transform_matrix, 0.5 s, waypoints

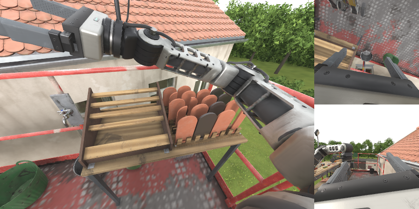R 404 94 609, 10 95 29, 95 -18 26, 110. L 302 321 433, 0 0 -100, 0 100 0, 110. Base. Head -21 37. Camera 121 -30 592, 75 -28 -61, -35 -94 0
right matrix: -0.296 0.949 0.105 0.404 -0.245 -0.181 0.952 0.094 0.923 0.256 0.287 0.609; gripper: 0.110
left matrix: -1.000 -0.001 0.001 0.302 -0.001 1.000 0.000 0.321 -0.001 0.000 -1.000 0.433; gripper: 0.110
base: 0.000 0.000 0.000
head: -0.359 0.651

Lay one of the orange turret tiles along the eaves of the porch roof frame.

right matrix: 0.116 0.670 0.733 0.535 -0.519 -0.588 0.620 -0.013 0.847 -0.452 0.280 0.559
left matrix: -1.000 -0.001 0.000 0.302 -0.001 1.000 0.000 0.320 0.000 0.000 -1.000 0.433
